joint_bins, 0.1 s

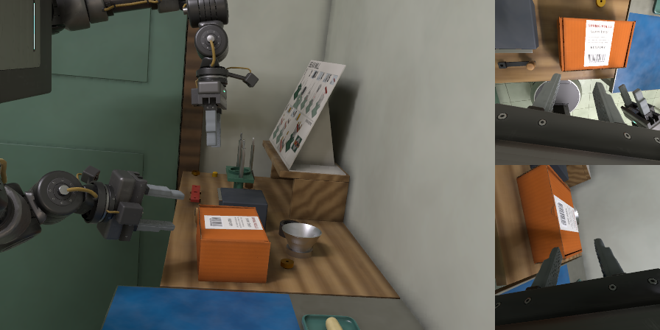R joints 51 42 -122 125 63 -29 -52, 468 -118 962, 80 56 -20, 22 4 97, 50. L joints 107 19 -109 107 -59 5 -6, 521 75 1060, 12 -23 -97, -9 -97 22, 50. Torso joints 814. Base. Camera 589 -963 1259, 1 97 -23, 100 1 9

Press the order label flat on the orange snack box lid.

128 128 128 128 128 128 128 117 128 129 128 128 128 128 128 116 128 128 128 128
